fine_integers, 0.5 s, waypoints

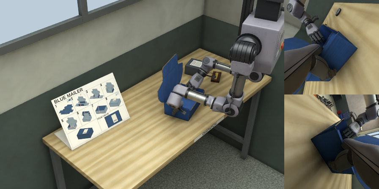R 416 -131 28, 48 9 -87, -11 99 4, 4, tips 15 44 122, 22 64 124, 5 63 124, -12 63 121, -32 65 109. L 416 113 30, 34 -7 -94, 8 100 -5, 22, tips 15 -35 123, 23 -73 125, 5 -71 125, -13 -68 121, -33 -69 110. Base. Camera -286 1792 1451, 39 -71 -58, -88 -48 -1
41630,-13109,2823,-1258,26345,894,412,1460,4445,12195,2200,6375,12356,500,6339,12382,-1218,6285,12149,-3174,6456,10939,41579,11330,2980,936,27897,-877,2217,1545,-3470,12298,2283,-7291,12495,500,-7083,12468,-1262,-6754,12090,-3272,-6925,10962,0,0,0

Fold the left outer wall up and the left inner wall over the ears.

41432,-12706,1841,-1351,26133,889,18,1809,6472,11187,2119,5641,12142,500,6069,12260,-1225,6148,12088,-3155,6465,10937,41426,11911,2525,1390,26114,-840,466,1872,-5845,11387,2185,-5720,12195,500,-6279,12268,-1278,-6536,12030,-3272,-6725,10962,25,-30,4
